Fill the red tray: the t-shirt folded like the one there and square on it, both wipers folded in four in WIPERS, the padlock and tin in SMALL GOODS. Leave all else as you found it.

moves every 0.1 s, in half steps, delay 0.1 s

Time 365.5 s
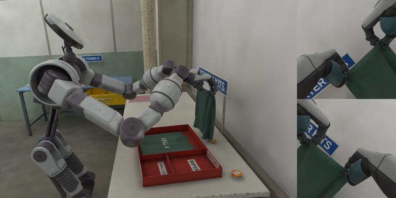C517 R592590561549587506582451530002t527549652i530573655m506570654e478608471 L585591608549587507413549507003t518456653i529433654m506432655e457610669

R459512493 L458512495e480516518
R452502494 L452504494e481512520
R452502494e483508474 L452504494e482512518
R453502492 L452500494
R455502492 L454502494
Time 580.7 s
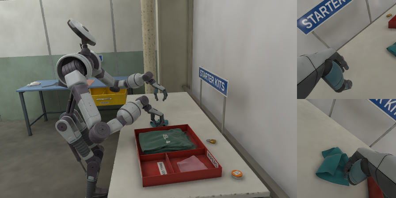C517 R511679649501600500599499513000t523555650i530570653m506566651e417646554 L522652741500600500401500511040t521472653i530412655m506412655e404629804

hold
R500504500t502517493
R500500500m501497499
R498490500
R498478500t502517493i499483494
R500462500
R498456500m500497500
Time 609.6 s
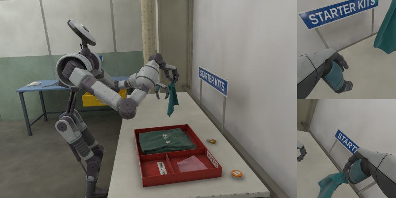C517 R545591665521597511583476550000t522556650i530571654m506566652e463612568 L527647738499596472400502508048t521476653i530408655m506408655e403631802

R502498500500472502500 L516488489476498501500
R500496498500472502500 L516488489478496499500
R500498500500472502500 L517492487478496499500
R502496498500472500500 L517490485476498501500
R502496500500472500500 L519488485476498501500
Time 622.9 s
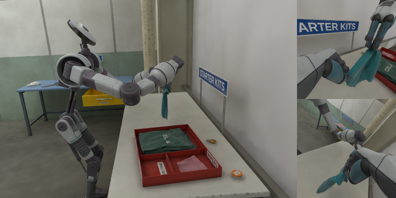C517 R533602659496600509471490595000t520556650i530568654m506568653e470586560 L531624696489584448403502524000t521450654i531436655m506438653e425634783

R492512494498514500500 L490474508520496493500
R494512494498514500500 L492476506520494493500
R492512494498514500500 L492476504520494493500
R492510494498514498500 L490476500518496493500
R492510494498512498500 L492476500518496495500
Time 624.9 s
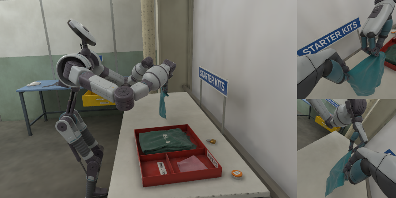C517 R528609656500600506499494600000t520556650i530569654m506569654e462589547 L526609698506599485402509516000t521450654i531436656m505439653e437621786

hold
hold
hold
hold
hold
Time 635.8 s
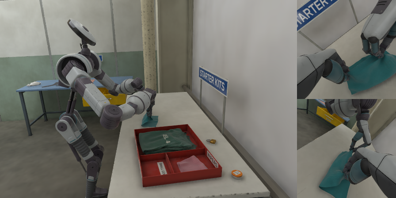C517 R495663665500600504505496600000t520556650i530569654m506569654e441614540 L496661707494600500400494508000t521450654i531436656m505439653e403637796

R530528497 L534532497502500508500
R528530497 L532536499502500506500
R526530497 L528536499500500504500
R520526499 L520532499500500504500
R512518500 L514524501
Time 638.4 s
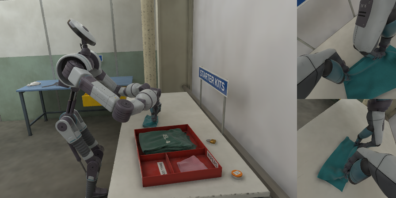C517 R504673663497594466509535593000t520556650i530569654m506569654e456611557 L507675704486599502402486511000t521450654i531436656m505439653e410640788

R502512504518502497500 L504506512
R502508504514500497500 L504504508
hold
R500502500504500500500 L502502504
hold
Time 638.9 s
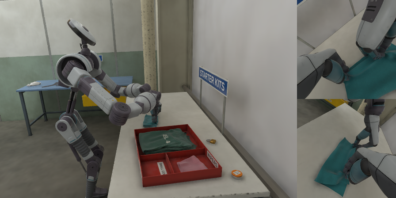C517 R504676666498598479509521597000t520556650i530569654m506569654e452615554 L508677706486599502402486511000t521450654i531436656m505439653e409640789

hold
hold
hold
R502504496512500498500 L504502502498500494500
R506506494522500499500 L506502502498500490500t504469487m501506497
R504504490526500497500t504511496i499490496m500496498 L504502500t503478491i498515493m501501498
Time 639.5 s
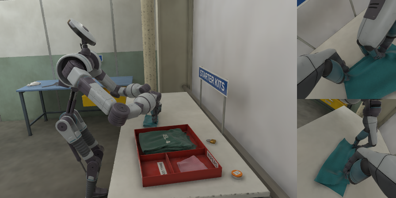C517 R505677666499599485510516598000t520556650i530569654m506569654e451615552 L508677707489599501401489511000t521450654i531436656m505439653e408640789

R502500492524500497500t503498500i500497499m500499499 L504500500500500496500t501489496i498508497m501499500
R500502492516500499500t502486503i500506501m500506501 L506502500t500501499i499495500m500494501
R500502490t502488503i500503501m500503501 L510502500t500501500i499500499m500496502
R500500492t501487503i500507501m500507501 L512500498t501503500i499495499m500493502
R498500494t500495501i500502500m500502500 L508500498t501502500i499499498m500497501
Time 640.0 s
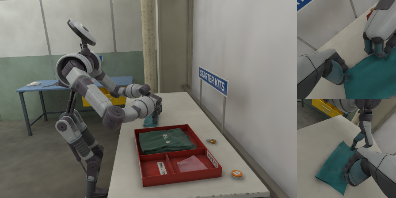C517 R505677664500600498509502600008t521545653i530572654m506573655e444618546 L510677707492600501401492511000t520451653i530433655m506434654e408641789

R498500494t500495500i500505500m500505500 L506500498t501506499i499495498m500495500
R498500494t500499500i500501500m500501500 L506500498t500502500i500499500m500499500
R500500494t500496500i500504500m500503500 L506500498t500504500i501496501m500496500
R500500494t500498500i500501500m500501500 L506500500t500506500i501495501m500494500
R500500494t500495500i500505500m500504500 L508500500t500509500i500491500m500491500
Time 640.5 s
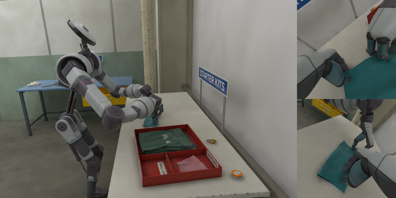C517 R505677663500600498510502600018t521539653i530577654m506577654e443618545 L512678706492600501401492511007t521456653i530428654m506428655e409641788

R498500494t500499500i500501500m500501500 L508498500t500511500i500489500m500489500e508494502
R498500492t500496500i500504500m500504500 L506490500t500510500i500490500m500491500
R500500492t500494500i500506500m500506500 L504478502m500494500
R500500494t500490500i500510500m500510500 L502466502
R500498496t500499500i500501500m500501500 L502456506500502498500
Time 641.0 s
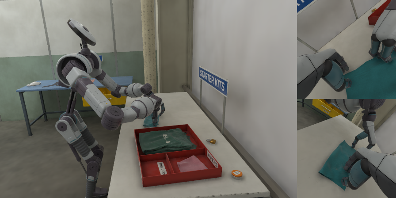C517 R505677661500600498510502600030t521533653i530583654m506583655e442617543 L514675706492600501401492511033t521469653i530415654m506415655e411640788

R500492496t500499500i500501500m500501500 L495456516500504496500
R500482498t500498500i500502500m500502500 L489462528498506496500
R498470502t500494500i500506500m500506500 L484470537498506496500
R496462508 L482474541498506496500
R491466518502502500500m500503500 L478480543
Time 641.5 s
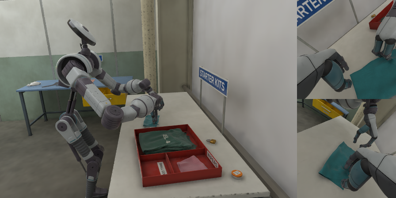C517 R505672660500600498510502600042t521527653i530589654m506589655e442616542 L511664713495600501401495516034t521469653i530415654m506415655e409635795

R487476527504502500500 L478482543500504498500
R483484533e510500508 L478484543500504496500
R480486537502502500500 L478484543498504496500
R480490539502502500500 L474486543498504498500
R482494539 L472484541500506498500
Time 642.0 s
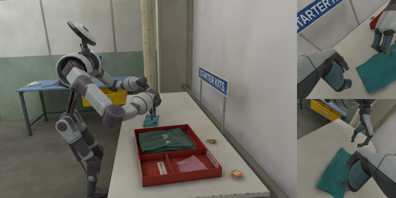C517 R500667668500600501511499599046t521525653i530591654m506591655e444615544 L506660724499600500402499519034t521469653i530415654m506415655e400628806

R484498539 L466486537500504498500e460460544
R484500541 L465486533
R484504541 L461488528
R484506539 L459490526
R487506531 L457490524
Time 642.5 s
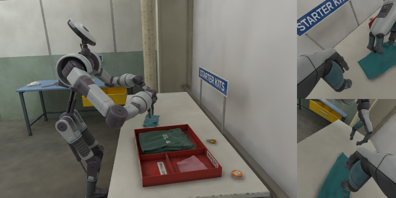C517 R496667679500600501511499599046t521525653i530591654m506591655e447619551 L496656733500600500402500522034t521469653i530415654m506415655e389619817

R491506522 L457492522
R496504512 L463494519
L474498511
L488498506
L496500502
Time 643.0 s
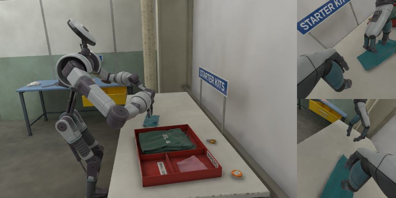C517 R494667683500600501511499599046t521525653i530591654m506591655e448621554 L487654738500600500402500521034t521469653i530415654m506415655e380610824

L500500500
hold
R500500498
R506500492
R513500487
R519500477
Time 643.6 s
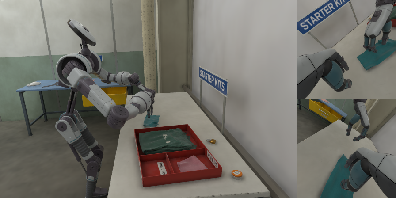C517 R495668683500600501511499599046t521525653i530591654m506591655e448621554 L487654738500600500402500521034t521469653i530415654m506415655e379609824

R525502471
R527502467502502500500
R527502467
R527504467
R527504469
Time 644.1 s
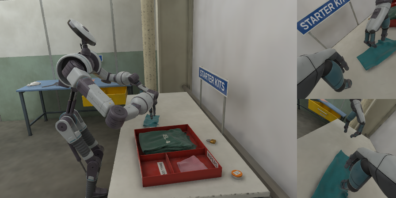C517 R501668675500600502512498599046t521525653i530591654m506591655e447619550 L487654738500600500402500521034t521469653i530415654m506415655e379609824

R527508469
R525514471500502500500e496490488
R517524481
R508534490
R500534498
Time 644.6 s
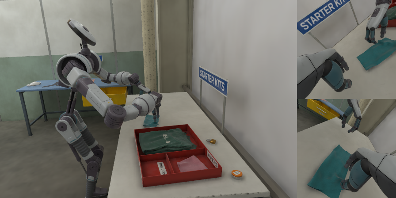C517 R508671668500600502513498599046t521525653i530591654m506591655e445617547 L487654738500600500402500521034t521469653i530415654m506415655e379609824

R500524500
R500512500
R500504500
hold
hold
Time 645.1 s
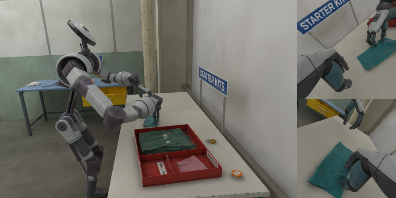C517 R508677668500600502513498599046t521525653i530591654m506591655e444619548 L487654738500600500402500521034t521469653i530415654m506415655e379609824

R500504500
R500508500
R500512500
R500510500
hold
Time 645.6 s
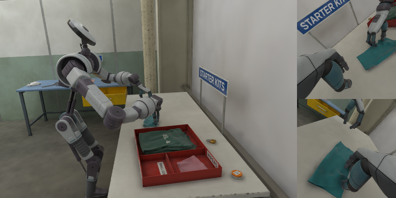C517 R508678668500600502513498599046t521525653i530591654m506591655e444620548 L487654738500600500402500521034t521469653i530415654m506415655e379609824

hold
R500504500498500500500
R500504500496500500500
R500504498
R500504496t501498500i500501500m500501500
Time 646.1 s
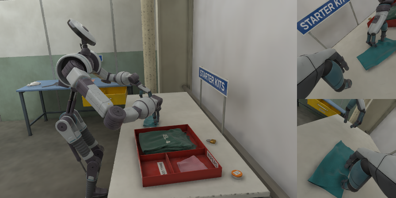C517 R508678668500600500513500599045t521525653i530591654m506591655e445620549 L487654738500600500402500521034t521469653i530415654m506415655e379609824

R498504492t501496500i500503500m500503500
R498504492i500502500m500502500
R498502492t500493500i500505500m500505500
R500502494t500495500i499503500m500503500
R500504494t500491500i499506500m500507500
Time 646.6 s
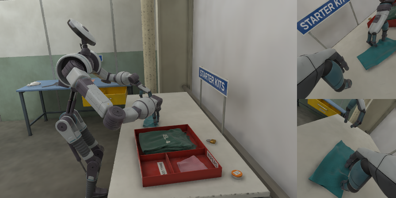C517 R508678666500600500513500599053t522522653i530595654m506595654e444619548 L487654738500600500402500521034t521469653i530415654m506415655e379609824

R500502494t500494500m500504500
R498502492t500491500i500507500m500507500
R498502492t500495500m500504500
R500502494t500493500i500507500m500507500
R500502496
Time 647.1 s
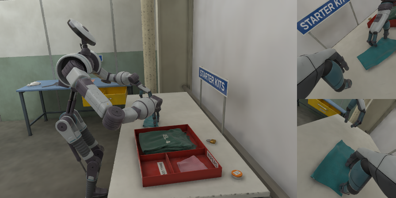C517 R508679664500600500513500599069t522513653i529602654m506602654e443619546 L487654738500600500402500521034t521469653i530415654m506415655e379609824

Rt500492500i501508500m500508500
R500502498t500493500i501505500m500507500
Rt500494500i500501500
R500502500i500497500
Rt500507500i500496500m500499500
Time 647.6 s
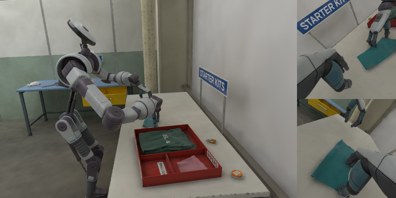C517 R508679664500600500513500599084t521505653i530609654m506610654e443619546 L487654738500600500402500521034t521469653i530415654m506415655e379609824

Rt501518500i500491500m500495500
Rt501528499i500486500m500491500
Rt501524498i500486500m500490500
Rt500513498m500491499
R500498500i500493499m500491500
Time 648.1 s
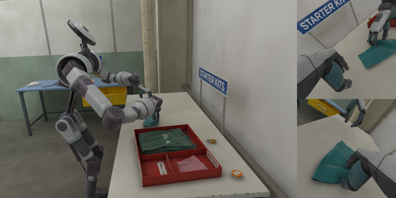C517 R508679664500600500513500599046t522531652i530594655m506601654e443619546 L487654738500600500402500521034t521469653i530415654m506415655e379609824

R500492500t499499500i500496499m500493500
R500482500t500497501i500498500
R500472500t499490502i500504501m500499501
R498470506t500493502i500502501m500499501
R491472514m500498501
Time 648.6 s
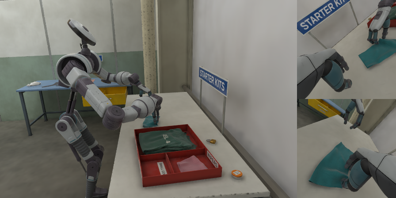C517 R507675664500600500513500599042t522530652i530590654m506593654e443618545 L487654738500600500402500521034t521469653i530415654m506415655e379609824

R487478521t500499500m500498500
R485484525
R483488529
R483492529
R483494529
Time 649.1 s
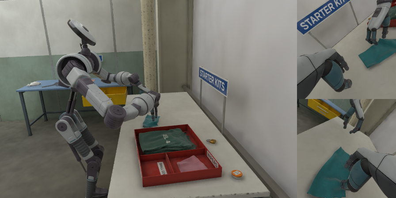C517 R504670669500600500513500599046t521525653i530591655m506591654e445617547 L487654738500600500402500521034t521469653i530415654m506415655e379609824

R483498529
R481502529e508504512
R481504529
R481504529
R481508529
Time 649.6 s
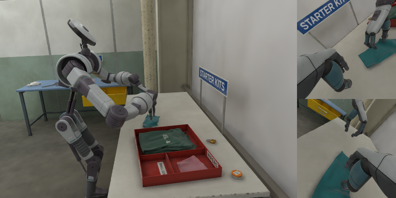C517 R499670678500600500513500599046t521525653i530591655m506591654e447619551 L487654738500600500402500521034t521469653i530415654m506415655e379609824

R483510525
R487508519502500500500
R492506512
R496504506
hold
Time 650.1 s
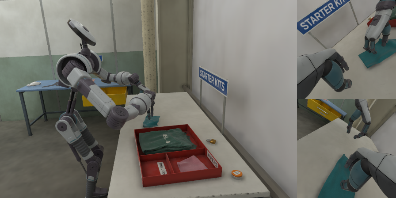C517 R495672683500600501513499599046t521525653i530591655m506591654e447622554 L487654738500600500402500521034t521469653i530415654m506415655e379609824

hold
R498510496500502500500
R496520492500504500500
R496526490500504500500
R498524492500504500500
R498516496
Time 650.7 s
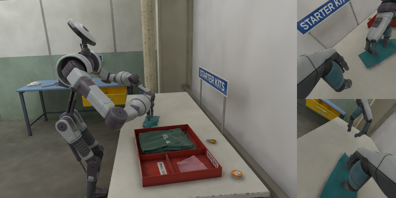C517 R495675682500600501515499599046t521525653i530591655m506591654e446623554 L487654738500600500402500521034t521469653i530415654m506415655e379609824

R498506498500502500500
R500500500
hold
hold
R500504500
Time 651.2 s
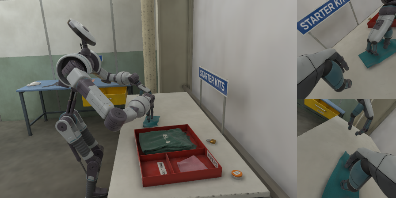C517 R495677681500600501517499599046t521525653i530591655m506591654e445624553 L487654738500600500402500521034t521469653i530415654m506415655e379609824

R500508500
R500512500
R500510500
R500506500
hold
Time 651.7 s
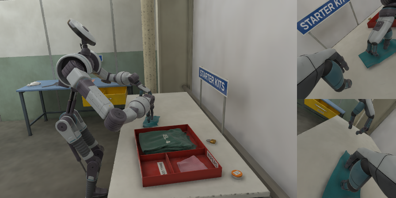C517 R495679682500600501517499599046t521525653i530591655m506591654e444625553 L487654738500600500402500521034t521469653i530415654m506415655e379609824

hold
R500506500m500501500
hold
R500506496i500501500
R500506494t500502500i500498500m500499500
R498506492t500504500m500499500
R498506492t501512498i500491498m500496499
R498506492t502522495i500485497m500492498
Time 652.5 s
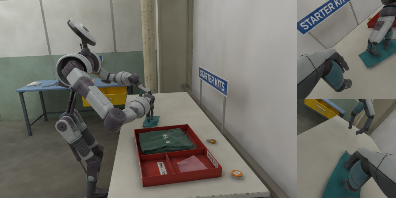C517 R494679681500600501517499599043t522527653i530590655m506590654e444625553 L487654738500600500402500521034t521469653i530415654m506415655e379609824

R498506492t502526493i500482496m500490498
R498504494t502520495i500486497m500492499
R500502494t501512497i500490498m500493499
Rt500506499i499492499m500496500
Rt499502500i499494499
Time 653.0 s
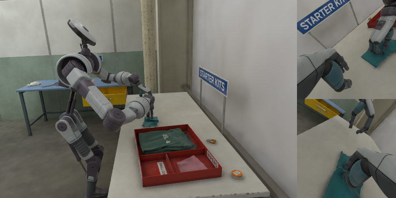C517 R494679679500600501517499599009t523549649i530577653m506579652e443624552 L487654738500600500402500521034t521469653i530415654m506415655e379609824

Rt499497502i500498500m500499501
Rt499494503i500501501
Rt499493503i500502501m500500501
Rt499493502m500500501
Ri500502501
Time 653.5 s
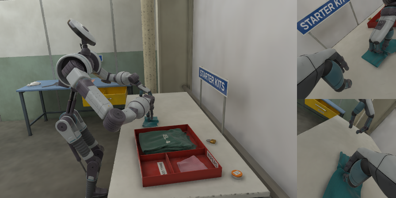C517 R494679679500600501517499599009t522546651i529573653m506577653e443624551 L487654738500600500402500521034t521469653i530415654m506415655e379609824

Rt500495502i500502502m500500501
Rt500495502
Ri500503501
Rt500497501i500502500m500499500
Rt500499500i501500500
R498506498t501507498i500495499m500496499
R498506496t502517495i500489497m500494498
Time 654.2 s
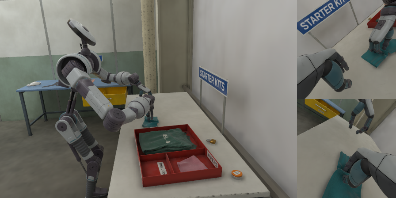C517 R494679679500600501517499599013t522542652i530574654m506577654e443624552 L487654738500600500402500521034t521469653i530415654m506415655e379609824

R498504494t503524491i499485494m500492497
Rt502519493i500487495m500493497
R500502496t502518493
R500502496i500487495m500495498
Ri499486495m500494498
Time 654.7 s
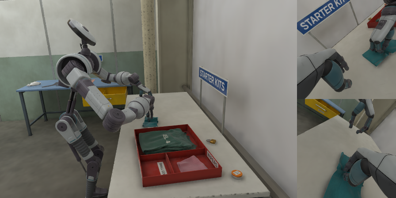C517 R494679678500600501517499599000t523551650i530570653m506571652e443624551 L487654738500600500402500521034t521469653i530415654m506415655e379609824

Rt502518493
Ri499485495m501494498
Ri500484494m501494498
Rt502519493
Rt502520492m500493498
Ri499484494
R498500500
R498492500i498483494m501493497
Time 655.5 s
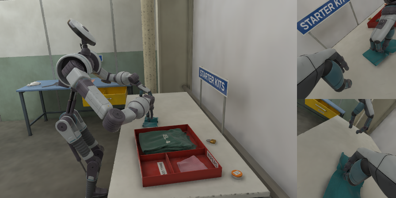C517 R494679678500600501517499599000t523551651i531570654m505570654e442624550 L487654738500600500402500521034t521469653i530415654m506415655e379609824

R500482498t502521492
R502472500i499483493m501493497
R500468500t502522491i500483493
R500466500i500482493
R500466500t502522491m500493497
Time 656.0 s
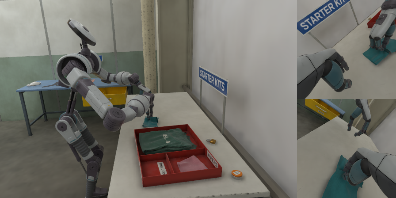C517 R494673678500600501517499599000t522550651i530569654m506569654e443622550 L487654738500600500402500521034t521469653i530415654m506415655e379609824

R500466500
R500468500t502523491m500492497e512482496
R500466500
R500466500
R500468500t502524490i499481492
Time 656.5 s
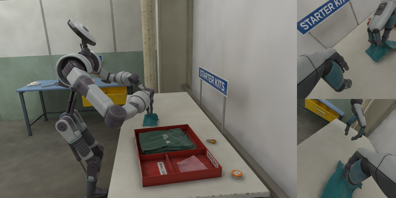C517 R494664678500600501517499599000t522550652i530569655m505567654e446618549 L487654738500600500402500521034t521469653i530415654m506415655e379609824

R502472500
R502478500
R500486500
hold
hold
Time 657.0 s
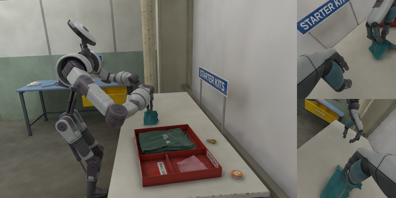C517 R494658678500600501517499599000t522550652i529569655m505567654e448616548 L487654738500600500402500521034t521469653i530415654m506415655e379609824

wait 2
R500490500500502500500 L504498500t500501500i500499500m500499500
R500476500500504500500 L506496498t500505500i500495500m500495500
R502460500500506500500 L510494498t500508500i500492500m500492500
R502452498500508500500 L514492499500498500500t500511500i500490500m500490500
R502446496500510500500 L516490499t500509500i500491500m500491500
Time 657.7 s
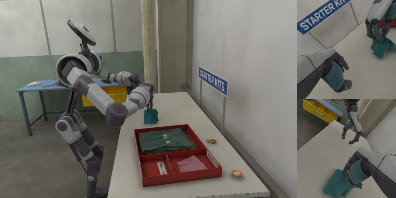C517 R494653678500600501519499598000t522550652i529569655m505567654e448615548 L488654737500600500402500522042t521473653i530410654m506411655e380610824

R504446496500510500500 L516492497500498500500i500495500
R504452494500514500500 L516490497
R504460492500520500500 L514490497500498500500
R504466488502522498500 L514490499
R505470484502522498500 L514492497
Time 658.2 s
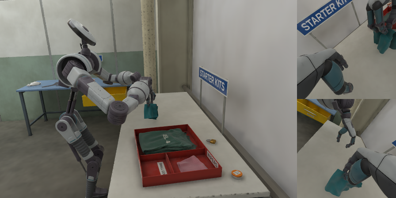C517 R495640676500600501531499595000t522550652i529569655m505567654e450610547 L492651737500600500402500520059t521482653i530402654m506402655e385612822

R505474480500524500500 L516490497500498500500
R505474476500524500500 L516492497
R507476472500524500500 L516492499
R505480470500524500500e489486476 L514492499500498500500
R505482470502524498500 L514490497
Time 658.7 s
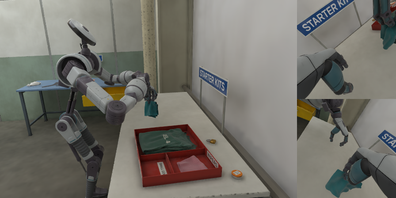C517 R496633671501600502551498586000t522550652i529569655m505567654e448609543 L497649736500600499402500519059t521482653i530402654m506402655e389614820

R507482466500524498500 L514490497
R507484466500524500500 L516490497
R507484466500524500500 L516490497500498500500
R505488466500524498500 L516490499
R505490466500524498500 L514490499502498498500
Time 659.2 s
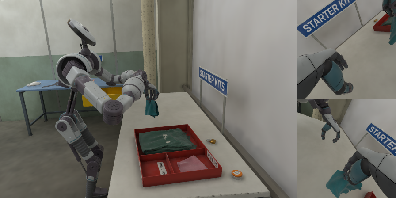C517 R498629662502600502569497572000t522551652i529569655m505567654e444606537 L501646735500600499401500517059t521482653i530402654m506402655e393616817

R505490464500524500500 L514490497
R506490462500524500500 L514490497500498500500
R508490460500524498500 L516490497
R508490458500524498500 L516492497500498500500
R508492456500524500500 L516492499
